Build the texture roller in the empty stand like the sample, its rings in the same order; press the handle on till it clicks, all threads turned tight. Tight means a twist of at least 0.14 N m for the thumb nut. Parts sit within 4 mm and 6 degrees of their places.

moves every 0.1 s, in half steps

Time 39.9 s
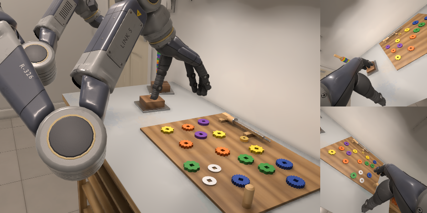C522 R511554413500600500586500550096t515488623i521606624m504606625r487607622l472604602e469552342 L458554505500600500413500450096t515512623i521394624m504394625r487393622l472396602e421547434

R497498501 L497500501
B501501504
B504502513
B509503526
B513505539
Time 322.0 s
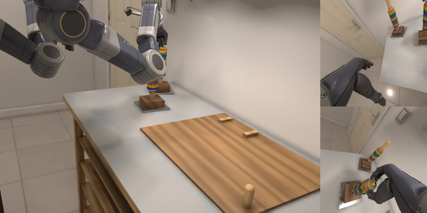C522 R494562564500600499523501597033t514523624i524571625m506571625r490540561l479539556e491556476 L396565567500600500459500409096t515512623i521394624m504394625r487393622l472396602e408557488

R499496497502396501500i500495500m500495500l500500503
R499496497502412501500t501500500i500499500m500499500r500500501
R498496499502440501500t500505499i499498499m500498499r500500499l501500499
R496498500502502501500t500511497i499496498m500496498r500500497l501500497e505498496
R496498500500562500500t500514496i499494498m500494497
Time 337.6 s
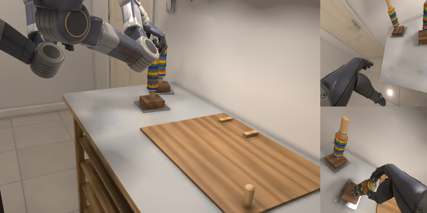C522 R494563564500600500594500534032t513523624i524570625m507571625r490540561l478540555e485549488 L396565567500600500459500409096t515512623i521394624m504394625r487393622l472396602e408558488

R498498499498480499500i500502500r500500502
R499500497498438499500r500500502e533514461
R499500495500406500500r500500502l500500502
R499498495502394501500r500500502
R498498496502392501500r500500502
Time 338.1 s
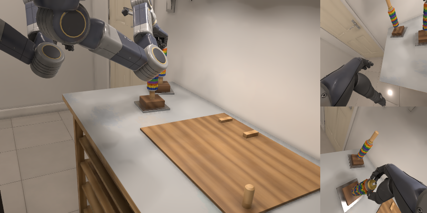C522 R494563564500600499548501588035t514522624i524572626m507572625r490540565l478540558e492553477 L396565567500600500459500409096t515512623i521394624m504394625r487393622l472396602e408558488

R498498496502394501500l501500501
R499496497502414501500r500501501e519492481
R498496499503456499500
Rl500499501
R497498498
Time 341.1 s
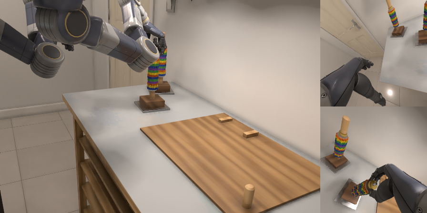C522 R494563564500600500594500535022t512530623i524565625m506567625r490543556l478541551e485549488 L396565567500600500459500409096t515512623i521394624m504394625r487393622l472396602e408558488

hold
hold
R499496497
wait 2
Rt505515496i498493498m500493497
Rt500501500i500499500m500499500
Rt500499500i500501500m500501500
Rt500498500i500503500m500503500
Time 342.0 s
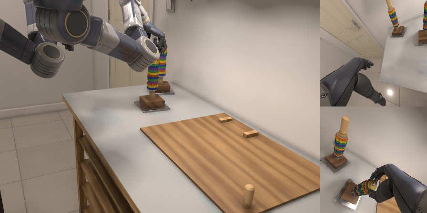C522 R495563564500600500594500535026t513527624i524567625m506568625r490543556l478541551e485549487 L396565567500600500459500409096t515512623i521394624m504394625r487393622l472396602e408558488

Rt501497500i500504500m500504500
Rt501497500i500504500m500504500
Ri500502500m500501500
Rt500497500r500499502l501498502
Rt501498500r500498506l501498506
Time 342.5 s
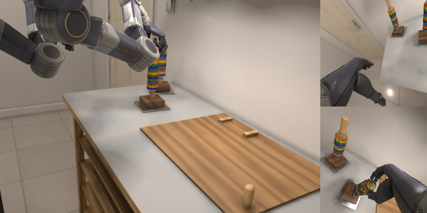C522 R495563564500600500594500534033t514523624i524571625m506572625r490542557l479540552e485548488 L396565567500600500459500409096t515512623i521394624m504394625r487393622l472396602e408558488

Rt501498500i500501500r500499504
Rr500497504l500499503
Rm501500500r500498504l500500502
Rl500500502
R499498497500490500500
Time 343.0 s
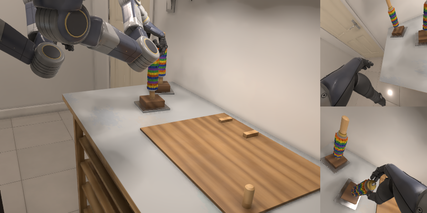C522 R494563564500600500594500535035t515522624i524572625m507571625r490540564l479539558e485548488 L396565567500600500459500409096t515512623i521394624m504394625r487393622l472396602e408558488

R498498496500466500500r500500502l500500502
R497498498500448500500r500501502e528512465
R499498497501442498500
R499498497501452498500
R497498498500476500500
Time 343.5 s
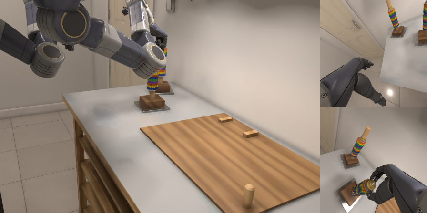C522 R495563564501600500570500571035t515522624i524572625m507571625r490540566l478539560e491552480 L396565567500600500459500409096t515512623i521394624m504394625r487393622l472396602e408558488

hold
hold
Rt500507500i499493500m500493500
Rt500502500i499499500m500499500
Rt501510498i499496499m499496498r500500498l501500498
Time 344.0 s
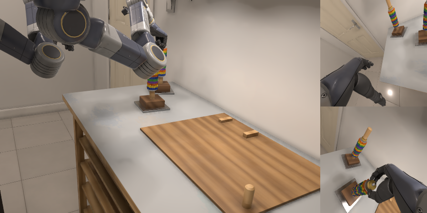C522 R494563564500600499570500572028t515526624i523569625m507569625r490540566l478539560e491552479 L396565567500600500459500409096t515512623i521394624m504394625r487393622l472396602e408558488

Rt502518495i499493498m499492497r500500497
Rt503527491i499487496m499487495r500500497l501500497
Rt502524492i499487497r500500497
R498498499500508500500i498487497m500488496r500500497l501500497
R498498499500526500500r500500497
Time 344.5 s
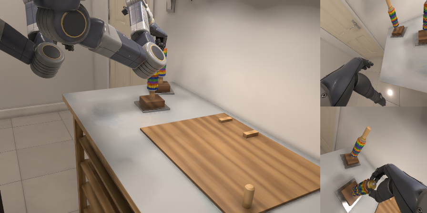C522 R495563564500600499571500570022t515530623i524567625m506567624r490540562l479539556e491552480 L396565567500600500459500409096t515512623i521394624m504394625r487393622l472396602e408558488

R498498499500538500500m500488496r500500497l500500498
R498500499500540500500t505524491r500500497l500500498
R498500499500540500500
R498498499500538500500t508524491m499487495r500501498l500501498
R499498497500530500500
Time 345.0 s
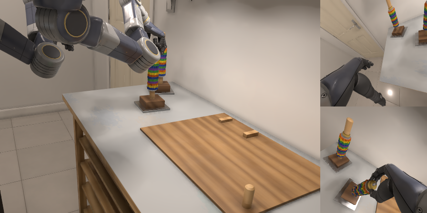C522 R494563564500600500593500538022t510530623i523565625m506567625r491541558l479540552e486549486 L396565567500600500459500409096t515512623i521394624m504394625r487393622l472396602e408558488

Rt511524492m499486495
Rr499501499l500501499
hold
Rt512524491r499501499l500501499
hold
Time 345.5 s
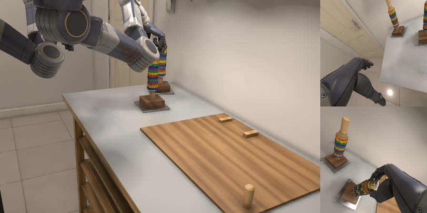C522 R494563564500600500594500535022t510530623i524565625m505567625r490542557l478541551e485549487 L396565567500600500459500409096t515512623i521394624m504394625r487393622l472396602e408558488

hold
Rt507514496i499494498m500493497
Rt500501500i500499500m500499500
Rt500499500i500501500m500501500
Rt500498500i499503500m500503500
Rt500497500i499504500m500504500
Rt500497500i500504500m500504500
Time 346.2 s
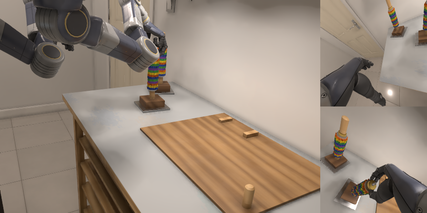C522 R495563564500600500594500535027t510527624i524568625m505569625r490542556l478541551e485549487 L396565567500600500459500409096t515512623i521394624m504394625r487393622l472396602e408558488

Rt501496500i500502500m500501500r500500501l500500501
Rt503497500r501498503
Rr500499506l501498505
Rt503499500m501500500l500499503
Rr500500503l501499506
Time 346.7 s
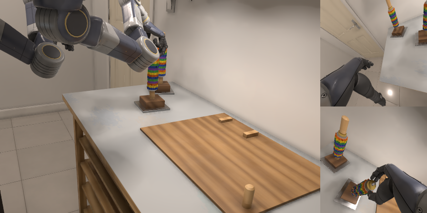C522 R495563564500600500594500534034t513522624i523571625m506571625r490541562l478540555e485549488 L396565567500600500459500409096t515512623i521394624m504394625r487393622l472396602e408558488

Rt502499500i500501500r500500502l501499504
Rt501500500m500501500r500500502
R498500499500490500500t501500500r500500502
R497500498500466500500t500500501r500500502l500500501e521506477
R498498496500448500500r500500502
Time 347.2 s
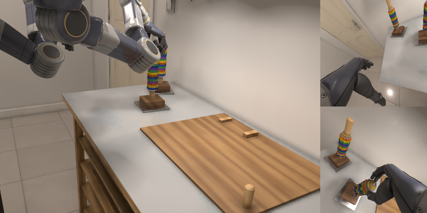C522 R494563564500600499591501541035t515522624i524572625m506572625r490540564l479539559e487549485 L396565567500600500459500409096t515512623i521394624m504394625r487393622l472396602e408558488

R499498497501442498500
R499498497501452498500
R497498498500476500500
hold
hold
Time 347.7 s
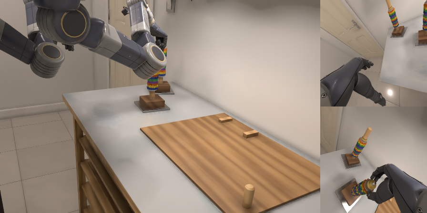C522 R494563564500600499569500572035t515522625i524572625m506572625r490540566l479539560e491552479 L396565567500600500459500409096t515512623i521394624m504394625r487393622l472396602e408558488

Rt500508500i500494500m500493500
R499498497t500511500i500489500m500489500
Rt500506500
Rt501504499i500499500m500499500
Rt502516495i499497498m500496497r500500498l500500498
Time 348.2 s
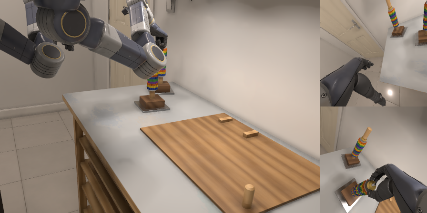C522 R495563564500600500570500572025t515526625i524565626m506566626r490540566l479539560e491552479 L396565567500600500459500409096t515512623i521394624m504394625r487393622l472396602e408558488

Rt503527490i498492496m499491495r500500497
R498498499500508500500t503529489i498487496m499487494r500500497l501500497
R498498499500526500500t503526490i498486496r500500497
R496498500500538500500i498485496m500485494r500500497l501501497
R497498501500540500500t505526490i498486496r500500497
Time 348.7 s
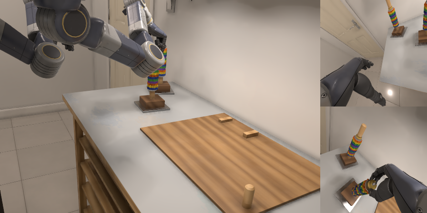C522 R494563564500600499581500559022t512530624i524566625m506567625r490540561l479539556e489551482 L396565567500600500459500409096t515512623i521394624m504394625r487393622l472396602e408558488

R498496499500540500500i498487496r500500497l500500498
R499496497500538500500t509527490r500501497l500500498
R499496497500530500500e489484519
Rt513527490i498489497r500501498l500501498
hold
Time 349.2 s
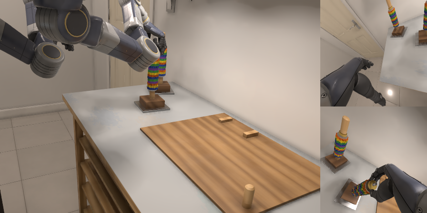C522 R494563564500600500594500535021t508530624i524564625m507567625r490541558l479540553e486548487 L396565567500600500459500409096t515512623i521394624m504394625r487393622l472396602e408558488

Rt514528490r500501499
hold
Rt514528490i497489496r499501499l500501499
hold
Rt508516496i498493498m499491497r500501500
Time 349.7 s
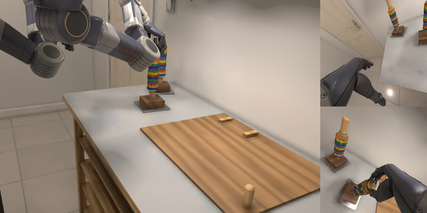C522 R495563564500600500594500535021t510530624i525565625m506567625r490542556l478542551e486548487 L396565567500600500459500409096t515512623i521394624m504394625r487393622l472396602e408558488

Rt500501500i500499500m500499500r501500500l500499501
Rt499499500i500501500m500501500
R497498498t500498500i500502500m501503500r500499500
Rt500497500i500504500m500504500
Rt502493500i500506500m500506500r500499502l501500501
Rt503495500i499504500m500503500r500500504l501499504
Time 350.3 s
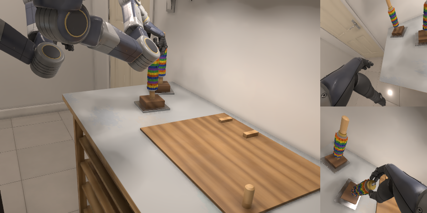C522 R495563564500600500594500534029t509526624i525569625m506571625r490542557l478541552e486548487 L396565567500600500459500409096t515512623i521394624m504394625r487393622l472396602e408558488

Rt504497500m500501500r500499503l500499503
Rt503500500i499500500m500499500r500499506
Rt502500500i499500500l501499503
Rr499500504
Rt501500500
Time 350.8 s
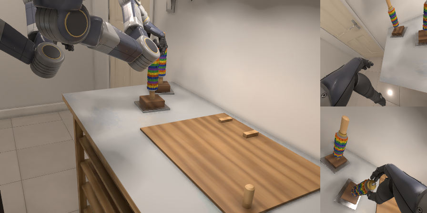C522 R494563564500600499594500534035t514522624i524572625m506572625r490540565l479539557e486548487 L396565567500600500459500409096t515512623i521394624m504394625r487393622l472396602e408558488

Rr500500502l500500502
Rr500500501
hold
R498498499501490498500
R499498497501466498500
R498500496500448500500
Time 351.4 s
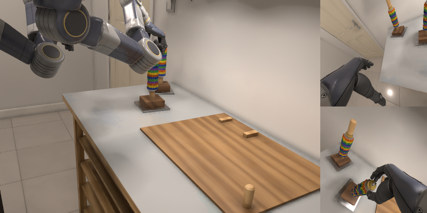C522 R494563564500600500587500550036t515522624i524572625m506572625r490540566l479539559e487549485 L396565567500600500459500409096t515512623i521394624m504394625r487393622l472396602e408558488

R498498496500442500500
R499498497500452500500
R498498499500476500500
hold
R497498498
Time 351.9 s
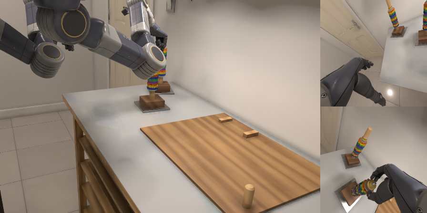C522 R494563564500600499569500572036t515522624i524572625m506572625r490540566l479539559e491552480 L396565567500600500459500409096t515512623i521394624m504394625r487393622l472396602e408558488

Rt500507500i500493500m500492500
Rt501502500i500498500m500499500
Rt501511498i499495499m500495498r500500498l500501499
Rt502519494i499492497m499492496r500500497l501501498
Rt503527490i498486496m499486495r500500497l501500497
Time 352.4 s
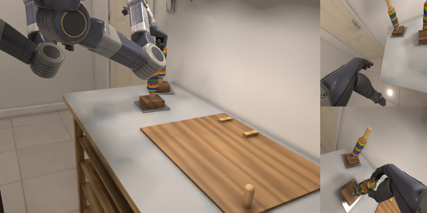C522 R495563564500600499570500572024t515529623i523568625m506567624r490540564l479539558e491552479 L396565567500600500459500409096t515512623i521394624m504394625r487393622l472396602e408558488

Rt502525492r500500497l501500497
R498496499500508500500t502523492m500488496r500500497
R498498499500526500500r500500497l500500498e495488516
R497498501500538500500t503524491r500500497l500500498
R497498501500540500500t505524491l500501498
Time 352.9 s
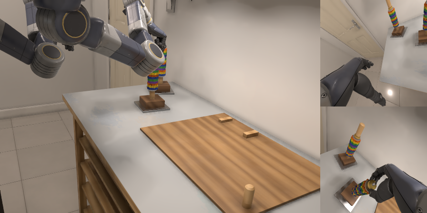C522 R494563564500600499583500556022t511529623i523566625m506567625r490540559l479540554e489551482 L396565567500600500459500409096t515512623i521394624m504394625r487393622l472396602e408558488

R498498499500540500500t507524491r500501497l500501498
R499498497501538498500
R499498497501530498500t511524491m499487495l500501498
R499498497500516500500
Rt514524491r500501499l500501499
